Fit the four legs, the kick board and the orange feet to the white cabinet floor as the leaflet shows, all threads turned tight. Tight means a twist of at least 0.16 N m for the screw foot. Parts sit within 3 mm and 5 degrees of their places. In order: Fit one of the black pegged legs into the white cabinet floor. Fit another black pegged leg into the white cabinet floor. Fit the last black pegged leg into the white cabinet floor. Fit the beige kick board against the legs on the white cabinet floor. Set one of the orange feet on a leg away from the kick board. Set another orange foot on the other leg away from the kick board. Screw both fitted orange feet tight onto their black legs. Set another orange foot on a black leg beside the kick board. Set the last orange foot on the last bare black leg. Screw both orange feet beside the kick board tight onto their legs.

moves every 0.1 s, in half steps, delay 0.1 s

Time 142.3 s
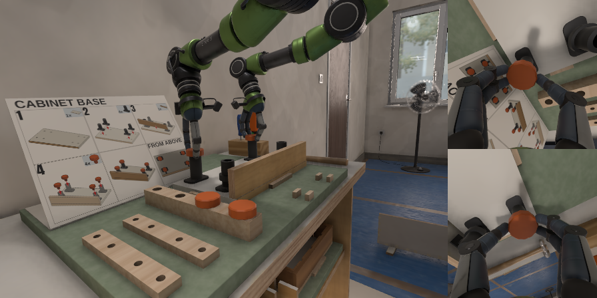C511 R524533474496599515467485593041t500471645i512529646m488529647e591454435 L477534419500599515508515401041t500529644i512470646m488473646e532454364

R499500499499642504500 L500500497497642503500
R499500499500642503500 L500500497497642503500
R499500499500642503500 L499500499500642503500
R499500501502642504500 L499500499500642503500
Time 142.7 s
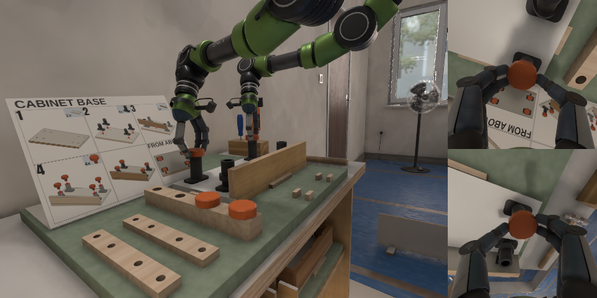C511 R524533474508599513543485589041t500471645i512529646m488529647e598461432 L477534419510599511436515425041t500529644i512470646m488473646e538462359

R499500501502642504500 L497500500500642503500
R499500501502642504500 L499500501502640504500
R500500503502642504500 L500500503502640504500
R500500503502638504500 L501500501503636503500
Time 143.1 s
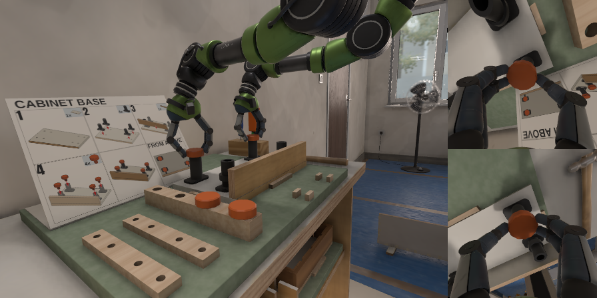C511 R524533474515599504593485532041t500471645i512529646m488529647e603467427 L477534419515599500401515492041t500529644i512470646m488473646e542468353

R500500503503618503500 L500500500503620503500
R499500501503594503500 L500500500503594503500
R499500501504560501500 L500500500501560501500
hold
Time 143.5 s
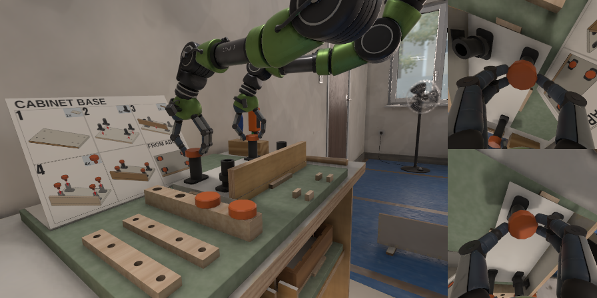C511 R524534474514599495594486470041t500471645i512529646m488529647e605470424 L477534419512599492416514553041t500529644i512470646m488473646e543470349

hold
hold
hold
hold
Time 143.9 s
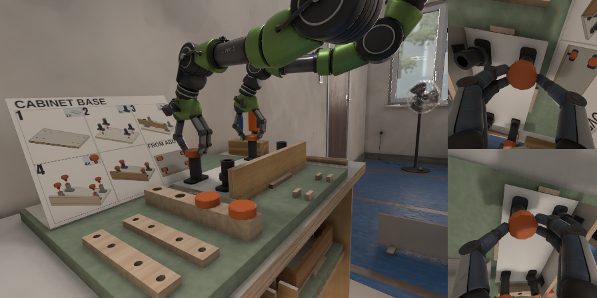C511 R524534475513599495591486462041t500471645i512529646m488529647e605470423 L477534419511599491421514560041t500529644i512470646m488473646e543470349

R501500499501498501500t500508498i500493498m500493498 L500498497501498501500t500493499i500507499m500506499
R501498499500494500500t500499500i500499500m500499500 L500498497501494501500t500499500i500501500m500501500
R501498499500478500500t500499500i500501500m500502500 L500498497500480500500t500501500i500498500m500498500
R503498497500458500500t500498500i500503500m500503500 L501498496500460500500t500502500i500497500m500497500
R501498496500426500500t500497500i500504500m500504500 L501498496500426500500t500503500i500496500m500496500
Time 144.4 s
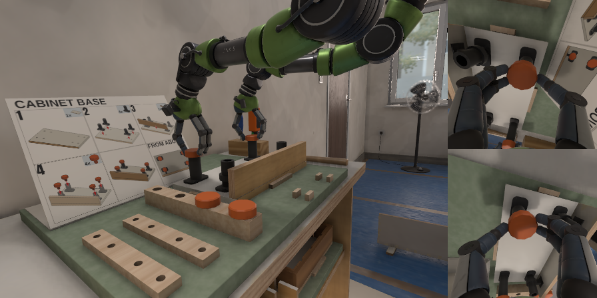C511 R524534475514599496594486468044t500469645i512530647m488530647e605470424 L477534419512599492418514555045t500531645i512469646m488471646e543470349

R501496496500396500500t500496500i500505500m500505500 L501498496500394500500
R501496496500374500500t500496500 L501496496500372500500
R501496496499362501500i500502500m500502500 L501496496499362501500
R501498496499358501500 L501496496500360503500
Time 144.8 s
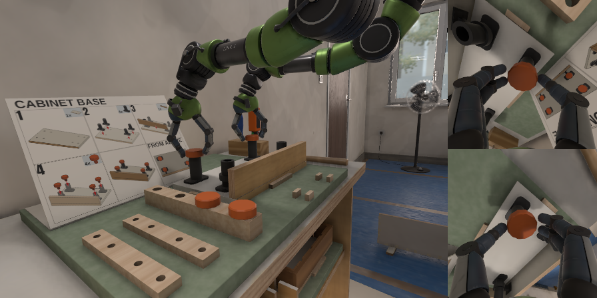C511 R524534474515599504596485523053t500464645i512534647m488535647e603467427 L477534419515599500401515502050t500534645i512466646m488468646e542467353

R501496496499358501500 L500496497500360503500
R501498496497358500500 L501498496499360501500
R504496496497360500500t500500501 L501496496499358501500m500498500
R504496496497360500500 L503496494497358500500t500501500
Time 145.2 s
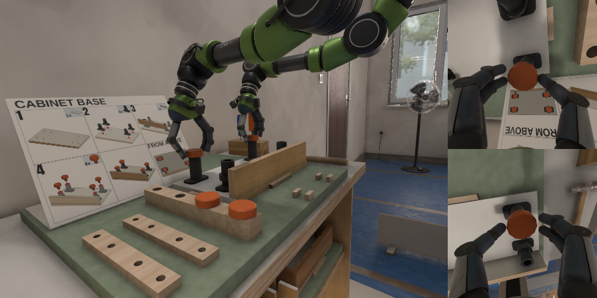C511 R524534474508599513551485585054t500464645i512535647m488535647e597461432 L477534419511599511429515431050t500534645i512466646m488468646e538462359

R504496496497360500500 L504496496497358500500
R506496497499358499500 L504496496497360500500
R506496497499358499500 L504496496499360499500t500501501
R507496495499358499500 L505496494499360499500t500501501
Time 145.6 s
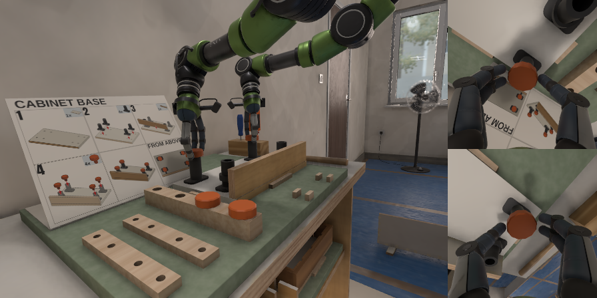C511 R524534475496599515476485596054t500464646i512535647m488535647e591454435 L478534419500599515499515401052t500535645i512466646m488466646e532454364

R507496495500360497500 L505496494499358499500
R506496497500360497500 L507496495499358499500
R504496498500360497500 L506496497499358499500
R506496500500358497500 L506498497500358500500
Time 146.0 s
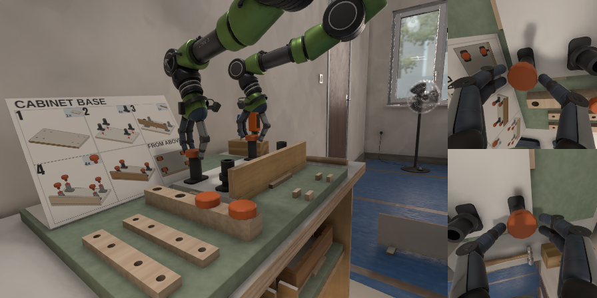C511 R524534475487599508415485551054t500464646i512535647m488535647e587451434 L478534419489599510569515430053t500536646i512466646m488466646e528451364

R507498498500358497500 L506498500501360499500
R506498500501358499500 L506498500501360499500
R503496500501360499500 L506496500501360499500
R504496501501360499500 L504496498501358499500
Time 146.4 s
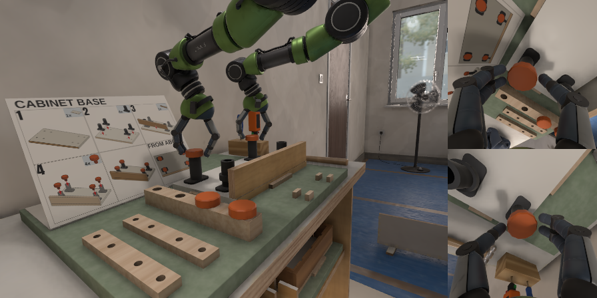C511 R524534475485599496404485475054t500464646i512535647m488535647e589456429 L478534419485599500599515499053t500536646i512466646m488466646e529456359

R503496500503358497500 L503498500501358499500
R503498500501358499500 L503498500501358499500
R501498501503358500500 L501498501501358499500
R501498501503360500500 L501498501503360500500
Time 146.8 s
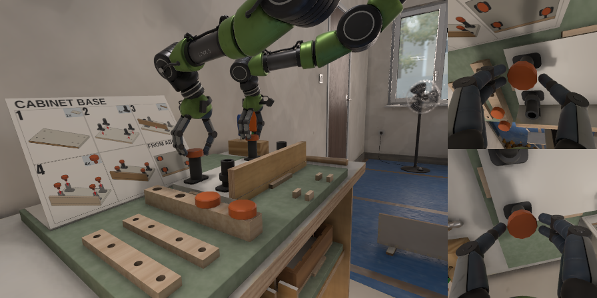C511 R524533475493599487450485415054t500464646i512535647m488535647e595463424 L478534419490599489570515570053t500536646i512466646m488466646e534463353

R501498501503360500500 L501498501501360501500
R500498500503360500500 L501498501501360501500
R499498499501362501500 L500498500501362501500
R499498499501376501500 L500498500503376503500
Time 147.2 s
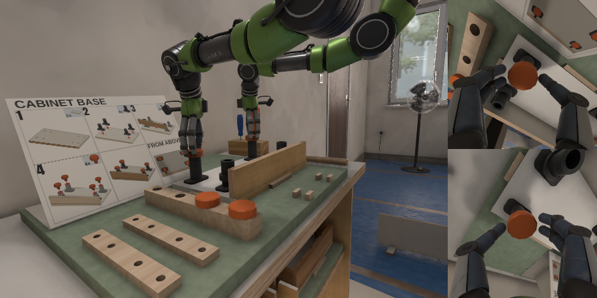C511 R524533475504599486525485404054t500464646i512535647m488535647e602468422 L477534419500599485500515599053t500536646i512466646m488466646e539468349

R499498501501398501500 L499496501503398503500
R501498501501434501500 L501498501503432503500
R501498501501464501500
R501498499
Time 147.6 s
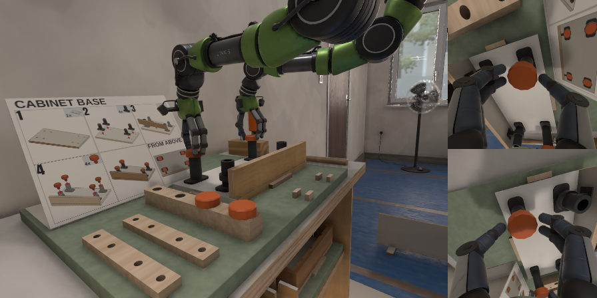C511 R524533475511599490570486430054t500464646i512535647m488535647e604470422 L477533419507599488449514585053t500536646i512466646m488466646e542470348

L501498499
hold
hold
R501498499500502500500t500505500i500495500m500495500 L501498499500502500500t500495500i500505500m500504500
R501498499500504500500 L501498499500504500500
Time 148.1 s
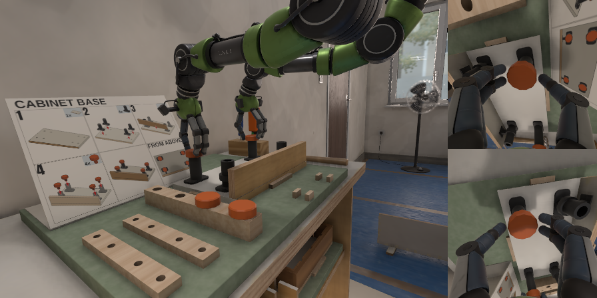C511 R524533475511599491573486433054t500464646i512534647m488535647e604470422 L477533419507599488446514583053t500536646i512466646m488466646e542470348

R501498499500506500500t500506500i500495500m500495500 L501498499500506500500t500495500m500504500
R501498499500506500500t500506500i500495500m500495500 L501498499500508500500t500495500i500505500m500504500
R503498500500510500500t500501500i500495500m500499500 L503498500500510500500t500499500i500499500m500504500
R503500500500514500500t500504499i500498500m500497499 L503500500500514500500t500499499i500501500m500500501
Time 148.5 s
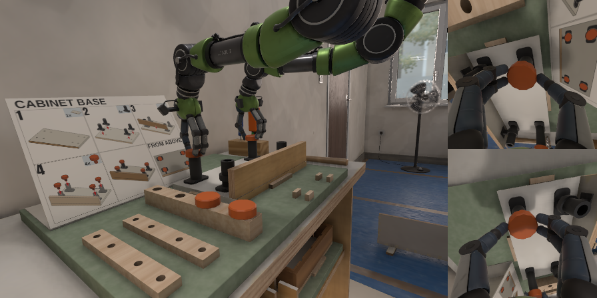C511 R524533475510599491571486431044t500469646i512530647m488531647e604470422 L477533419507599488449514585044t500531646i512469647m488470646e542470348

R503500500501530501500t500510497i500494498m500492498 L504500498500532500500t500493498i500505499m500504499
R503500500501550501500t500517495i500489497m500488497 L504500498500554500500t500486496i500511498m500509498
R504500498500582500500t500517495i500488497m500487497 L504500498500586500500t500483495i500514497m500512497
R504500498500610500500t500517495i500487497m500486497 L504500498500614500500t500484496
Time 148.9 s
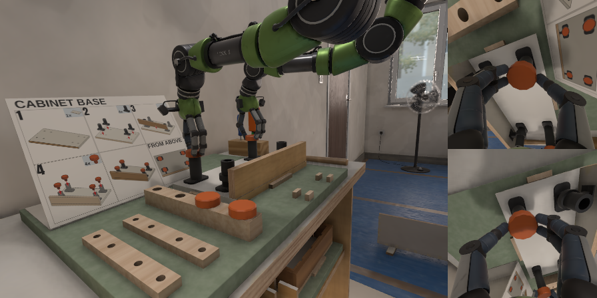C511 R524534475508599489557486419041t500471645i512529646m488530646e603469422 L477534420504599487467514593042t500529645i512470646m488471646e541469348

R506500500500628500500 L506500497501634499500m500512497
R506500500501636501500 L506500497501644499500
R506500500501640501500 L506500497501648499500
R504500498501638499500 L506500497501646499500
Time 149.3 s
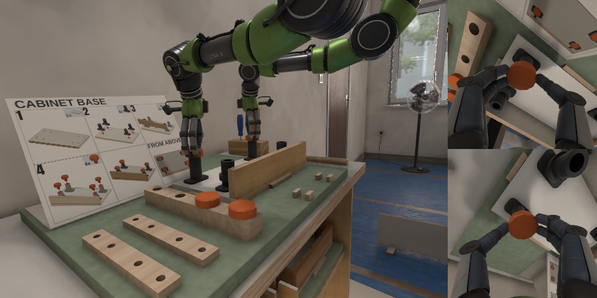C511 R524534475498599486492486401041t500471645i512529646m488530646e598466423 L478534419494599487537515592041t500529644i512470646m488471646e536465351

R504500498501628499500 L506500497500634497500
R506500497501612499500 L504500496500618497500
R506500497501590499500 L504498496500594497500
R504500498500568500500 L504498496499572499500
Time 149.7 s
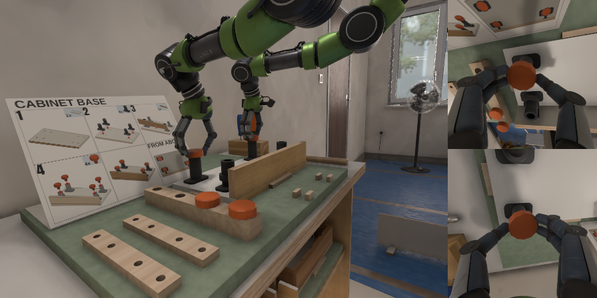C511 R524534475490599491431486429041t500471645i512529646m488530646e592460426 L478534419487599494589514544041t500529645i512470646m488471646e531459356

R504498498499542499500 L503498497499546499500
hold
hold
hold
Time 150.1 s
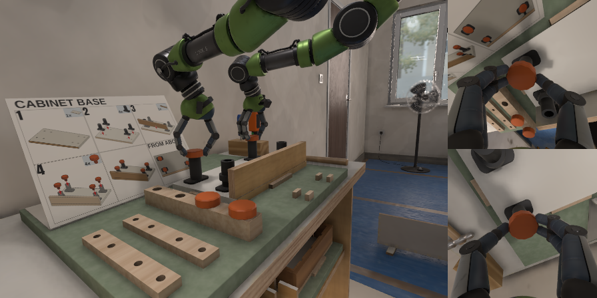C511 R525534475488599493417486446041t500471645i512529646m488530647e591458427 L478534419486599497597514521041t500529645i512470646m488471646e529457358

R501498499500504500500
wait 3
Rt500508499i500493499m500493499 Lt500492499i500507499m500506499
R501496499t500501500i500499500m500499500 L504496498t500501500i500501500m500501500
R503494500t500499500i500502500m500501500 L504494498t500501500i500499500m500498500
R503494500t500498500i500503500m500503500 L503492500t500502500i500497500m500497500
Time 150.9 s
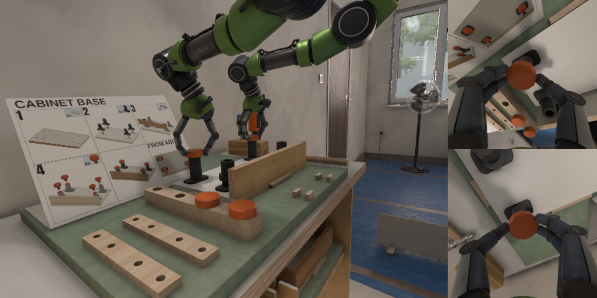C511 R524534475488599493416486447043t500470645i512529646m488531647e590458428 L478534419487599497597514520043t500530645i512469647m488471646e529457358

R503488500t500497500i500504500m500504500 L503488500t500503500i500496500m500496500
R504482498t500492500i500508500m500508500 L503480497t500508500i500492500m500492500
R508468497501500501500t500491500i500509500 L503468494500498500500t500509500m500491500
R514456499504496501500 L501456490501492501500m500494500
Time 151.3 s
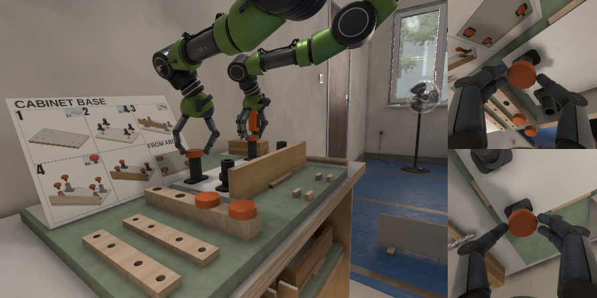C511 R525532475488599493416486448054t500465645i512535647m488537647e591459427 L478532419487599497597514519054t500536645i512464647m488465646e530458357

R537450507514484505500t500496500i500503500 L496454478504476498500
R566454514526470510500 L490462464506456497500
R602464522540454512500 L483478444507436495500
R627472529553444513500 L478490435508420494500
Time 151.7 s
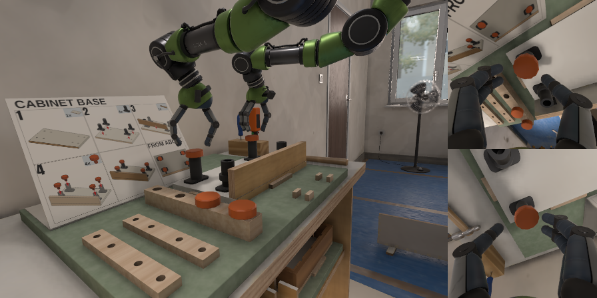C511 R530525477485599500422488439063t500459645i512540647m488540647e604470421 L477526416488599497593512534063t500540645i512461647m488461646e532463351

R643478532561438510500 L476498425508410494500
R651480536565436505500 L475500423508406494500
R651480536569436501500 L475502423507404495500
R649480538571438496500 L475504423507404495500
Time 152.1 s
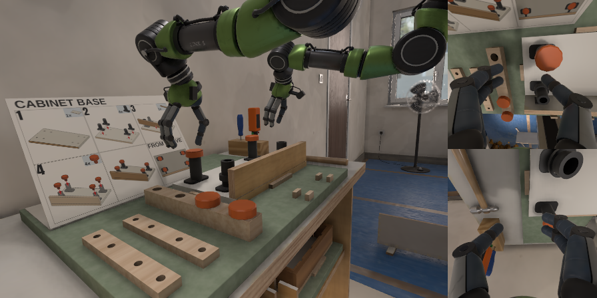C511 R552522483475594525447508415063t500459645i512540647m488540647e633483406 L473525404493600496566507575063t500540645i512461647m488461646e536470340

R646482535570442494500 L475504423505404494500
R639482534570446491500 L475504426504408496500
R622486526563454490500 L477502430503416497500
R599490519552464490500 L479502440500426497500
